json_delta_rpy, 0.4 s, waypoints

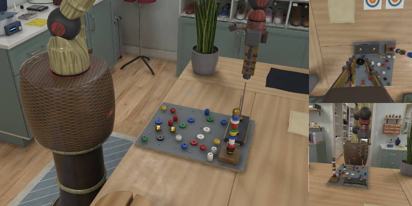R 735 143 260, -1 0 -100, -1 -100 0, 27. Base. Camera 800 -1042 833, -30 79 -53, 94 35 0

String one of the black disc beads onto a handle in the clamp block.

{"arm": {"position": {"x": 1.0, "y": 0.7, "z": -88.0}, "grip": 0.13}}
